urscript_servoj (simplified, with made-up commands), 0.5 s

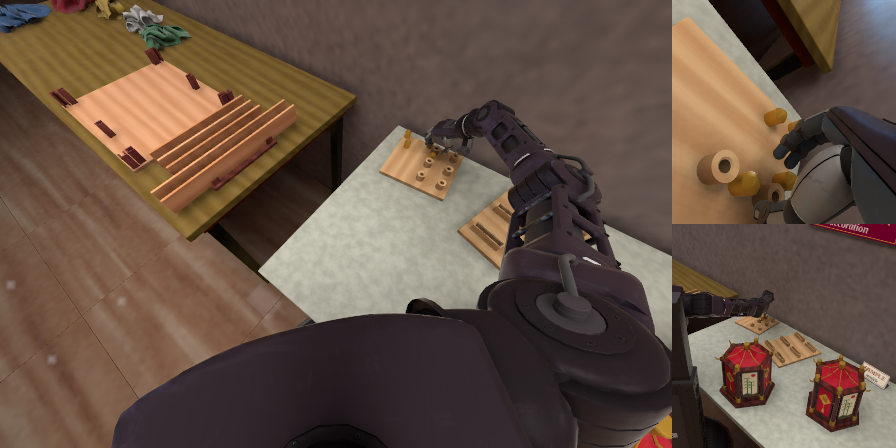R joints 55 53 -54 46 93 -46 -60, 591 -451 69, 14 -22 -97, 84 54 0, 37, tips 13 14 104, 20 64 105, 6 64 105, -8 34 56, -18 33 50. Torso joints 651. Base. Camera 114 -17 592, 46 -10 -88, -21 -98 0
servoj([0.9556, 0.9281, -0.9433, 0.8109, 1.6244, -0.8087, -1.0476])
rq_move(137)
set_thumb([0.013, 0.014, 0.104])
set_index([0.020, 0.064, 0.105])
set_middle([0.006, 0.064, 0.105])
set_ring([-0.008, 0.034, 0.056])
set_little([-0.018, 0.033, 0.050])
set_torso([0.651])
set_base([0.000, 0.000, 0.0000])

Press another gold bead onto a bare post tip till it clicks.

servoj([0.9194, 0.8574, -0.9063, 0.6835, 1.6627, -0.7760, -1.1691])
rq_move(183)
set_thumb([0.013, 0.021, 0.104])
set_index([0.020, 0.057, 0.105])
set_middle([0.006, 0.055, 0.105])
set_ring([-0.008, 0.034, 0.055])
set_little([-0.018, 0.033, 0.049])
set_base([0.000, 0.000, -0.0003])
